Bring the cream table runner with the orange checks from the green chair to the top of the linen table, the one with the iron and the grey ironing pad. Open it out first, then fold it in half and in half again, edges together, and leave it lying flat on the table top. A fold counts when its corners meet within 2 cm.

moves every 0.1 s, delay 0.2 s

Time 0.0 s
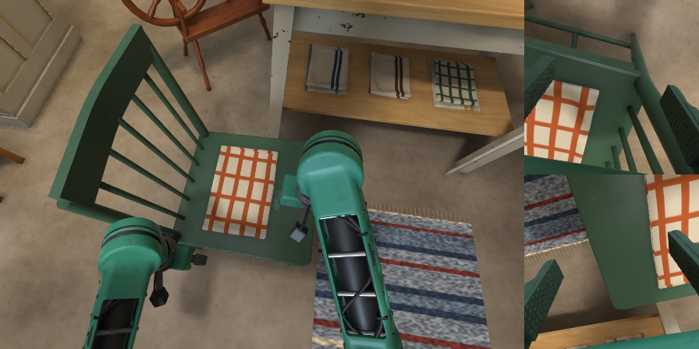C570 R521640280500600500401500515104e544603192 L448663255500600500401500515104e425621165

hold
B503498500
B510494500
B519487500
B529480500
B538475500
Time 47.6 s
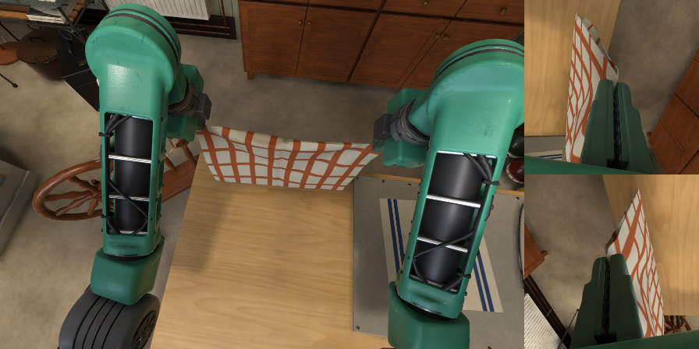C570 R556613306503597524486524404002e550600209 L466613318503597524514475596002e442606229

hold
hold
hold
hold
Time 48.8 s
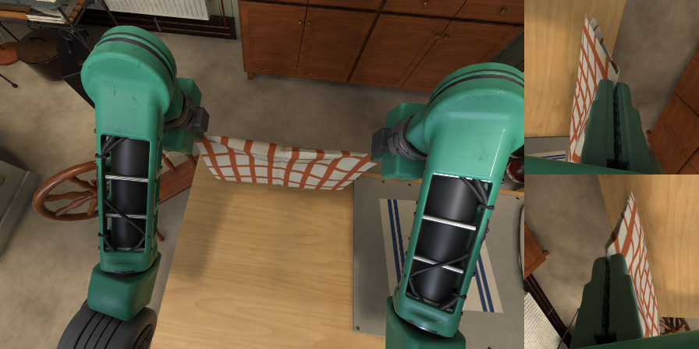C570 R555616298504596527486528405002e550605200 L465616311504596527514473595002e440610219

R493528456506499500500 L494528457505500499500
R494531455506500499500 L494531456505500499500
R494533457505500499500 L494534457505500499500
R494534459505500499500 L495534459505500499500
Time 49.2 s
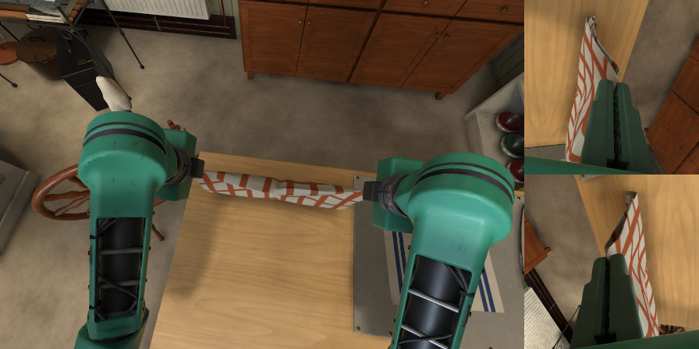C570 R552627280505594534487534407002e549615177 L463627293505594534513466593002e433618197

R495537461505500499500 L495537460505500500500
R495539462505500499500 L495539462505500500500
R495541463504500500500 L495541464504500499500
R495541465504500500500 L495542465504500499500
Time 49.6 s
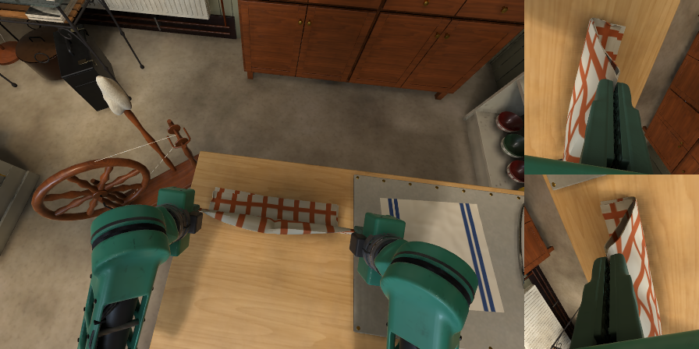C570 R550642264506591541487541410002e550618149 L460642276506591540513459590002e422621171

R496542466504500499500 L495542466504500499500
R495543466504500499500 L496542466504500499500
R495541468504500500500 L496541468503500499500
R496541471 L496542470503500500500
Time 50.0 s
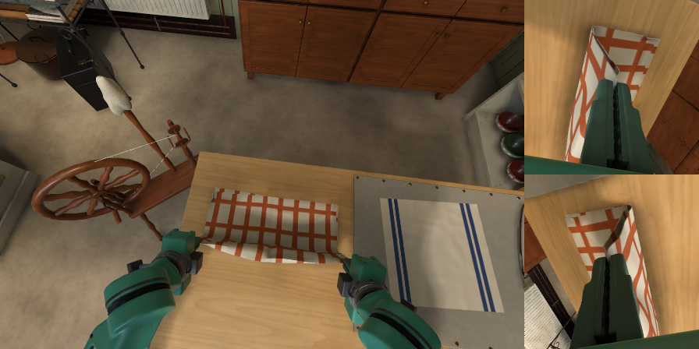C570 R548660249507589545488546412002e554610127 L458660262507589545512454588002e409613151

R496541473502500500500 L497541472
R496539474 L497540473
R496535475 L497535475
R497532475 L497532475
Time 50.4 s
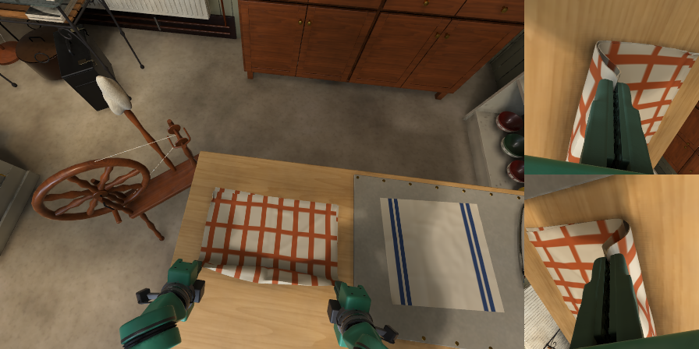C570 R546677237507588548488548413002e561604116 L457677250507588547513452587002e396605146

R497523479e513493496 L498523479e474496509
R498516483 L498516482
R498508488 L499508488
R498503492 L499504492
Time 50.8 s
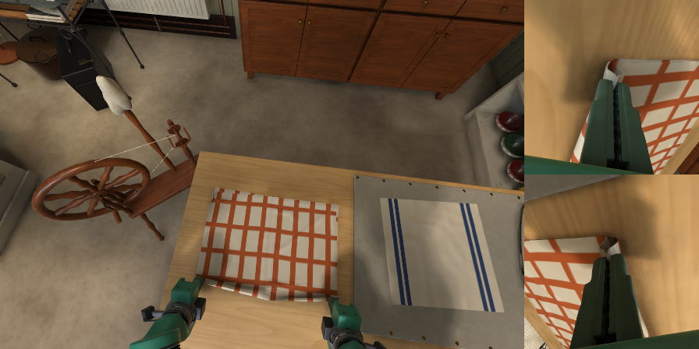C570 R545687228507588548488548413002e570601113 L455687240507588548512452587002e384602150

R499501496
hold
hold
L500500500
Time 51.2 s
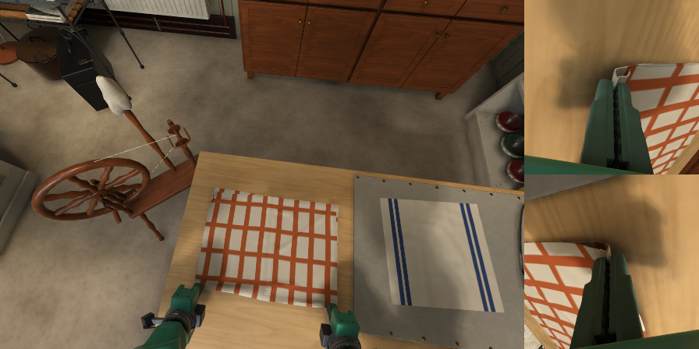C570 R545688226507588548488548413002e574600113 L455688238507588547512452587002e381601152

R500499500e497496501 L500499500e503493499
R500496502499500500500 L499496502499500500500e509494493
R499491504497500501500 L499491505497500500500e516500487
R500484507494501501500 L500484509495501501500e527509480
R500475511492501501500 L500475514492501501500e539514480
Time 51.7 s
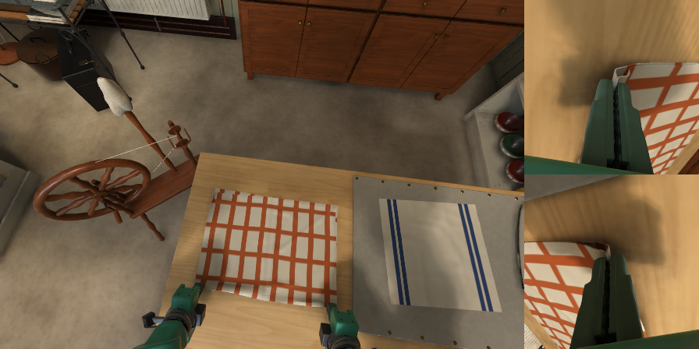C570 R544689226507588547488547413002e571601114 L455689239507588546512453588002e385602149

R500470518489501502500 L500471521490501501500e550523489
R501469524487501502500 L502469526488501502500e554534507
R502469530486501502500e467543548 L503469531486500502500
R504471534484500502500e472547563 L505471535484500502500
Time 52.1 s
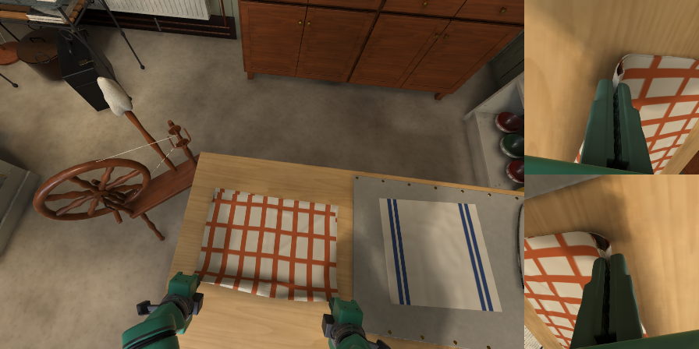C570 R545679232505594535485535408002e559610120 L455679245506593535514464592002e403611145

R506476536483500503500 L505476537483500503500
R506481538483500503500 L505481538483500503500
R506489538483500502500 L505489538483500503500
R506495537482500502500 L505495537483500503500
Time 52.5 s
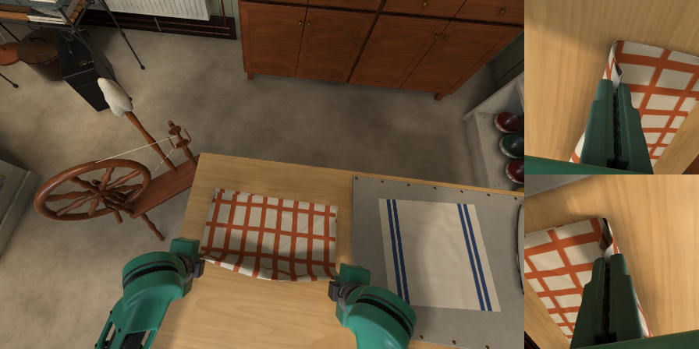C570 R546669245502599514484514402002e550627148 L457669259503599514515486598002e423627168

R506502535482500503500 L505501535482501503500
R506506534483500503500 L505506534483501503500
R506513532484500502500 L505512532484500503500
R505518530485500502500 L505518530485500503500
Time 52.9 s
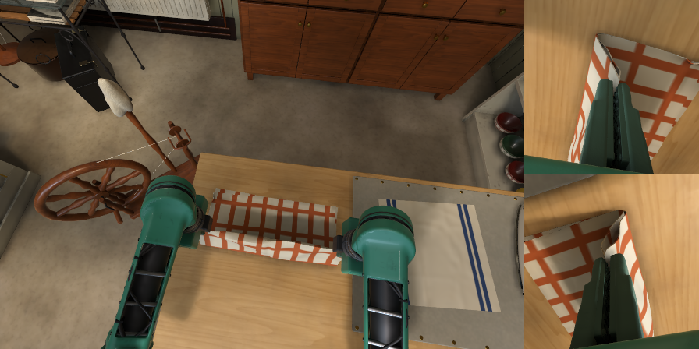C570 R549667261498599489484489402002e549626179 L459667275499599489516511598002e433626197

R504524528486500502500 L504524528486500502500
R504527527488500502500 L504527527488500502500
R504527523490499502500 L504527523490500502500
R503525519492500501500 L504525519491500501500
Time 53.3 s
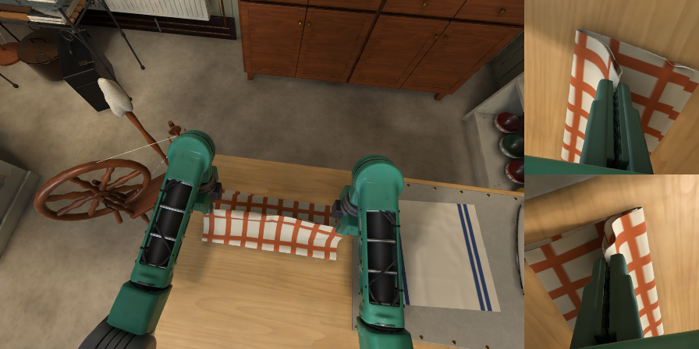C570 R551675274495595468485468407002e550621202 L461675288496595468515532594002e439621219

R502519513494500501500 L503519514494500501500
R501512509496500501500 L501512509497500500500
R501506503 L500506503499500500500
Re500483504 Le501483505
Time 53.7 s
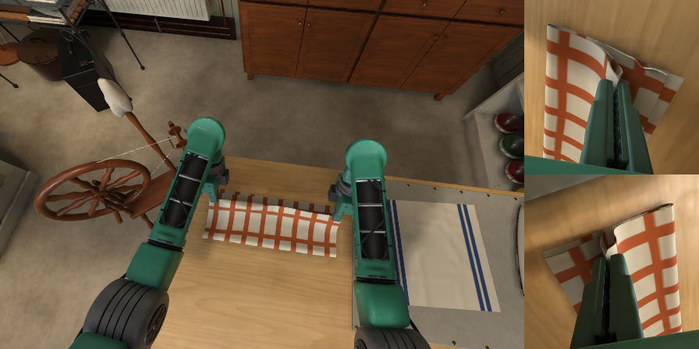C570 R552684281493590458486457411002e551619214 L463683295494590458514543589002e442619231

hold
Le501483503
hold
hold
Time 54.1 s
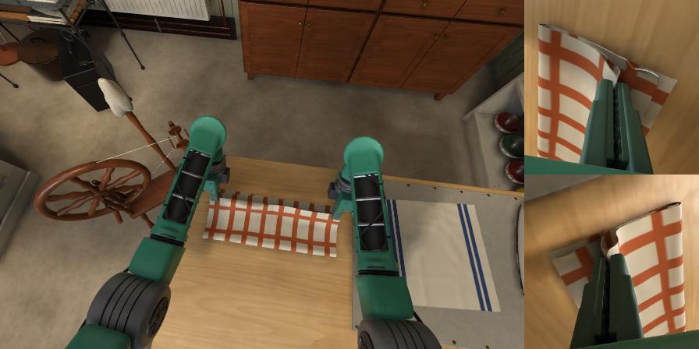C570 R552685282493590457486456411002e551615215 L462685296494590457514543589002e442619232

hold
R500502503 L501502502499500500500
R501504506499500500500 L501504505498500500500
R501507510498500500500 L501507509498500501500e504492514
R502509512498499500500 L501509512498500501500
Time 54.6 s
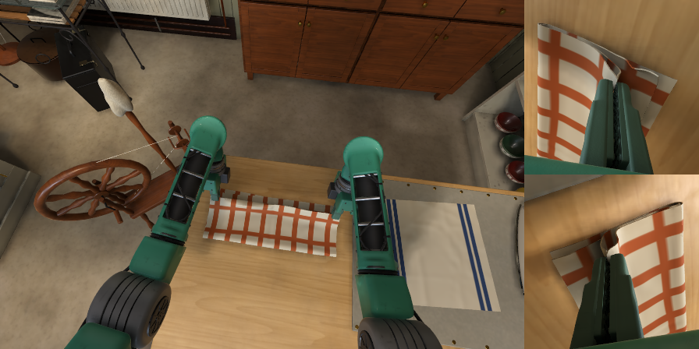C570 R552685283493590457486456411002e551615217 L463685297494590456514544589002e443618234

R502510513498499500500 L502510512498500500500
R502510512498500500500 L502510512498500500500
R501508510 L502508510
R501506507499500500518 L501506507499500501518
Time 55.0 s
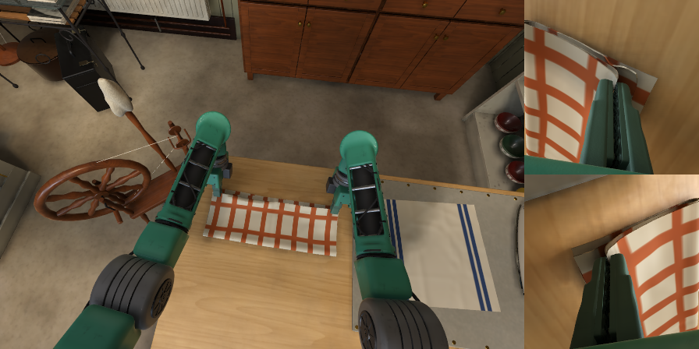C570 R553689288493588453487453413002e552612225 L463689301493588453514547587002e445615241

R501503504
L500501501
hold
hold
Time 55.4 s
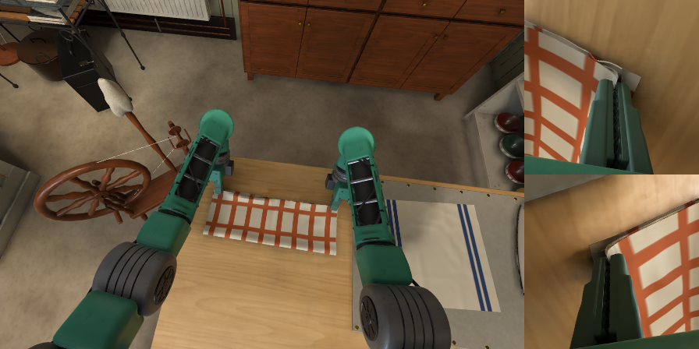C570 R553691290493588453487452413002e552610229 L464691303492588452513548587002e445613244

hold
hold
hold
hold
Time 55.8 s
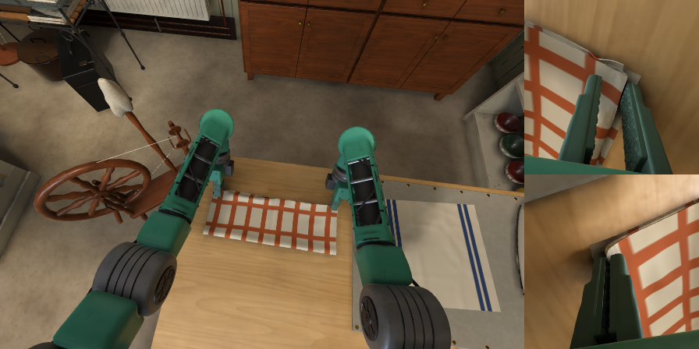C570 R553691290493588453487452413002e552611229 L464691303492588452513548587020e445613244

hold
hold
hold
hold
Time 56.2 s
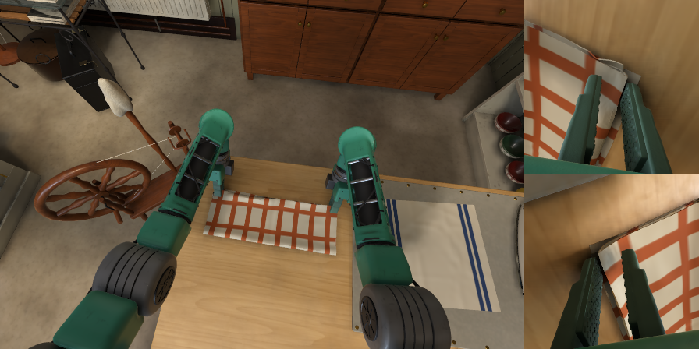C570 R553691290493588453487452413020e552611229 L464691303492588452513548587020e445613244

hold
R500496502 L500497502
R500492504 L501493504
R502486507501500500500 L500486508501500499500
R504482508503500499506 L498481509503500499506
R507479505506500499500 L494478507506500499500
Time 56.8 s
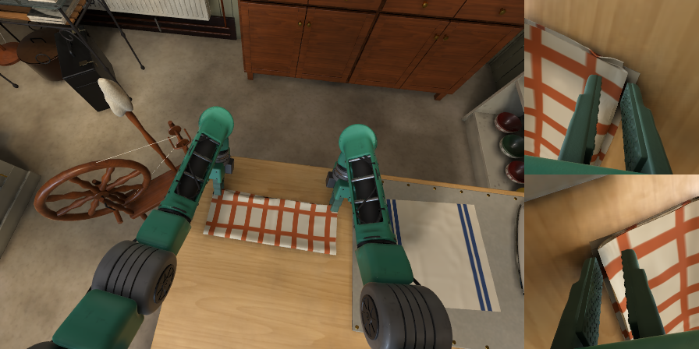C570 R554688291493588453487453413020e552609229 L464688305493588453514548587020e446612245

R510478500509499499514 L490478503509500499514
R514479493513499498500 L485480498513499498500
R517480490516500498522 L481481494516499498516
R518482486517500498500 L478482491517499498500
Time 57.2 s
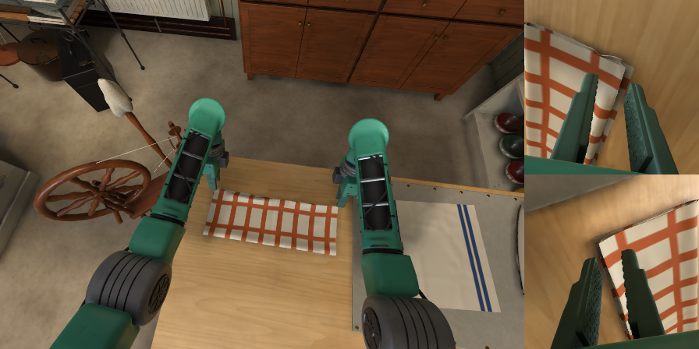C570 R558679292495594465487465407022e552613220 L460679307495593465514536592034e442616237

R518482486518499497519 L479482492518500497508
R517484488516499497500 L481484494516500497500
R514486490513500498504 L483486494514499498504
R511489494510500499500 L488489496510499499500
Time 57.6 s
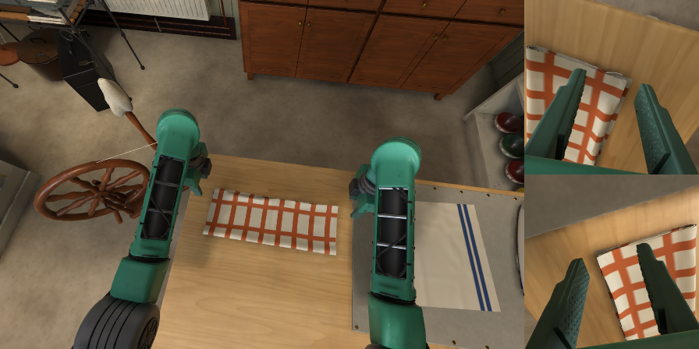C570 R565671286499599489486489402047e552621200 L451672304499599489514511598048e436624219

R507492496507500499500 L492493498507500500500
R503497498 L496497500
hold
hold
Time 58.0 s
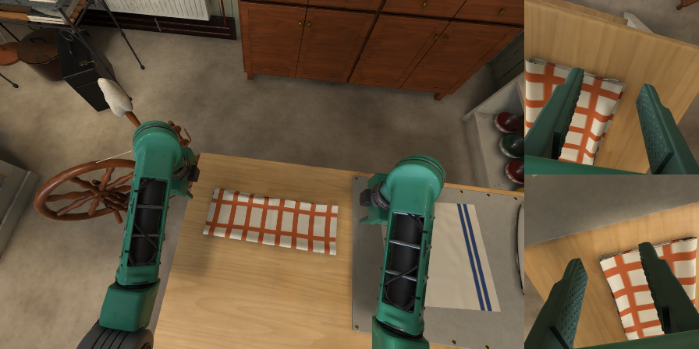C570 R568668284500600500486500401050e552623193 L448668302500600500514500599050e435626211

hold
hold
hold
hold
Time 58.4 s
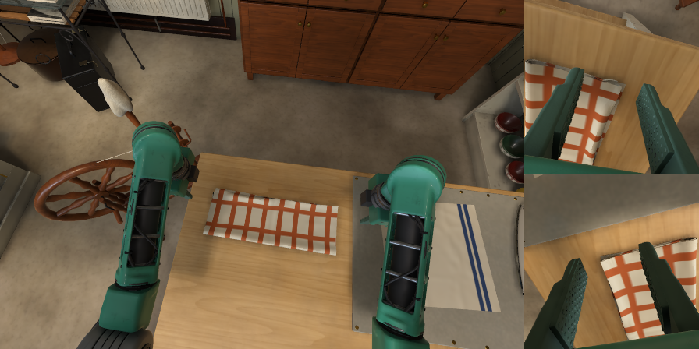C570 R568668284500600500486500401050e552623193 L448668302500600500514500599050e435626211

hold
hold
hold
hold
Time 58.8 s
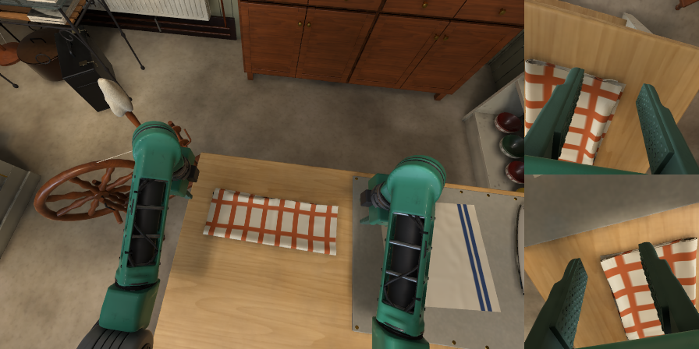C570 R568668284500600500486500401050e552623193 L448668302500600500514500599050e435626211

hold
hold
hold
hold
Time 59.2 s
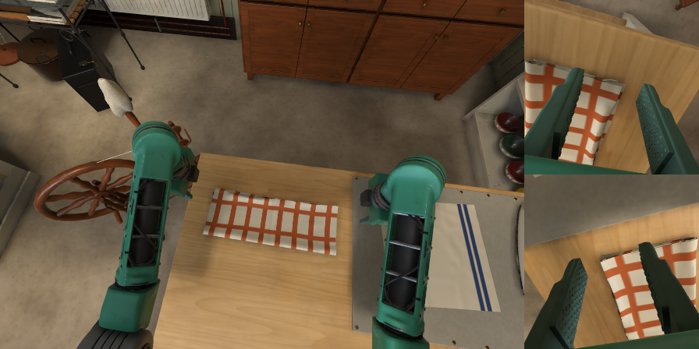C570 R568668284500600500486500401050e552623193 L448668302500600500514500599050e435626211

done
